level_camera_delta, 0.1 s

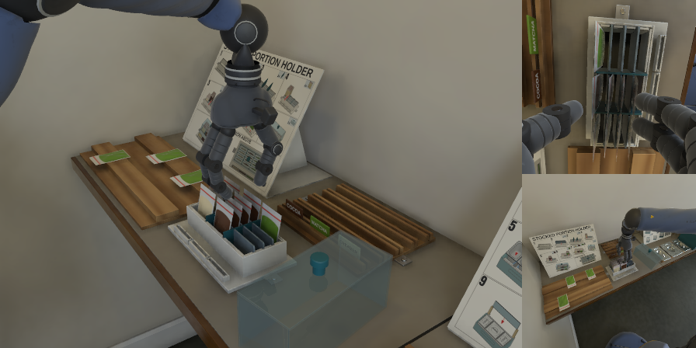R -39 399 800, -4 100 -2, -83 -5 -55, 57, tips 0 -41 177, 15 39 178, -15 38 178. Base. Camera 518, 0 44 90, 100 1 0

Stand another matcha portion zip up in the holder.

R462499537502500498525t500488500i500513500m500513500 B500500500
